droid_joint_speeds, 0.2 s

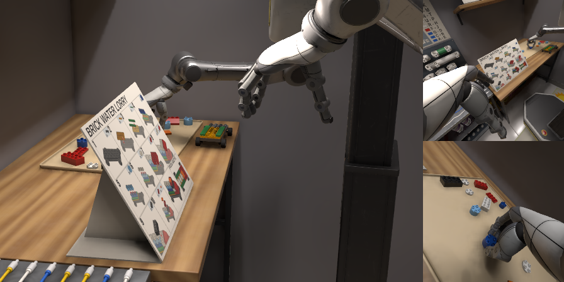R joints 3 31 -25 106 26 -56 5, 550 -264 41, 0 0 -100, 90 44 0, 23, tips 15 29 134, 26 70 136, 7 68 135, -11 44 67. L joints -57 20 83 136 117 -103 -27, 30 500 345, -7 -33 -94, -98 19 0, 104, tips 9 10 133, 25 -112 135, 6 -113 135, -11 -113 131. Torso joints 873. Base. Camera -87 1430 578, 24 -92 -30, -97 -26 2

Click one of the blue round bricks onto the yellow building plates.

[-0.32, 0.01, 0.19, 0.64, -0.32, -0.37, 0.43, 0.93, 0.005, 0.006, 0.000, -0.003, -0.006, 0.000, 0.000, -0.006, -0.001, 0.000, 0.000, -0.008, 0.00, 0.00, 0.00, 0.00, 0.00, 0.00, -0.01, 0.00, 0.000, 0.000, 0.000, 0.000, 0.000, 0.000, 0.000, 0.000, 0.000, 0.000, 0.000, 0.000, 0.000, 0.000, 0.000, 0.00]
